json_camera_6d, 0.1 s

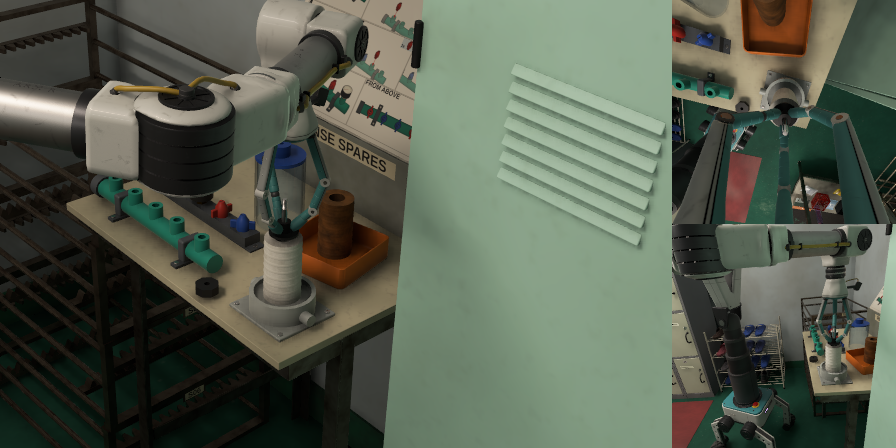R -75 -3 1576, -5 86 50, 46 47 -75, 14, tips 0 -12 199, 12 7 199, -12 8 199. Base. Camera 951, 5 -86 -50
{"arm": {"position": [-0.075, -0.003, 1.576], "rotation": [0.886, -0.196, 0.421, 0.462, 0.467, -0.754], "gripper": 0.014, "thumb": [0.000, -0.012, 0.199], "index": [0.012, 0.007, 0.199], "middle": [-0.012, 0.008, 0.199]}, "base": [0.000, 0.000, 0.000]}

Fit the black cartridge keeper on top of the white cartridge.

{"arm": {"position": [-0.075, 0.003, 1.580], "rotation": [0.886, -0.196, 0.421, 0.462, 0.467, -0.754], "gripper": 0.000, "thumb": [-0.001, -0.004, 0.197], "index": [-0.001, 0.002, 0.195], "middle": [0.003, -0.001, 0.192]}, "base": [0.000, 0.000, 0.000]}
